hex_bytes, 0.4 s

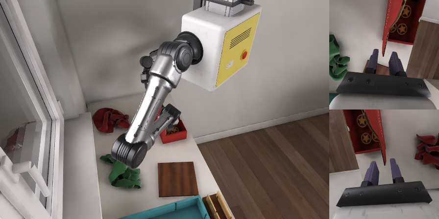R -86 905 1193, 13 89 -43, -96 0 -29, 31. L 8 905 880, -13 89 44, 96 0 29, 29. Base. Camera 1117, 0 67 74, 100 0 0

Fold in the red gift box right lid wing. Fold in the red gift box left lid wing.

80E7FF8B87F17EA7F7B3B7FB7FF8AE800800800B8A800800800
